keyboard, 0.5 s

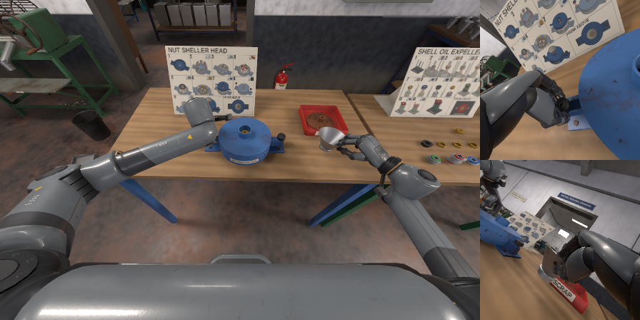R 372 454 386, -40 65 65, -34 -76 55, 0, tips 17 38 123, 24 53 124, 6 51 124, -14 43 56. L -136 487 483, -1 100 0, 31 0 -95, 29, tips 17 -23 124, 25 -69 126, 6 -67 126, -13 -40 67. Base. Head 0 54. Camera 552, 0 81 58, 100 0 0

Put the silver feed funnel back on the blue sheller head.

R> thumb -1 1 0 index 0 -1 -1 middle 0 2 2 L> a1 e7 x17 thumb 2 -12 -5 index -1 12 -3 middle 0 -1 -4 ring 0 0 -5
